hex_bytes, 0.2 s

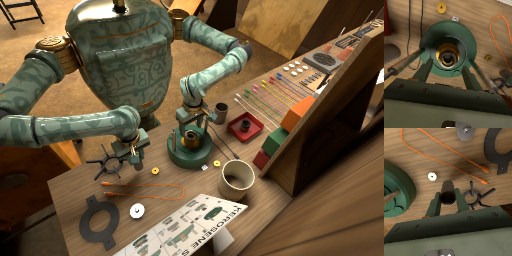R -167 625 350, 0 100 -1, -80 0 -59, 32. L 30 594 472, 1 100 -1, -80 0 -60, 70. Base. Camera 746, 5 78 63, 100 -6 0

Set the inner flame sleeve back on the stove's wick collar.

81B6F06008087F7800CB88057E35CF7F37FD8005D1800800800
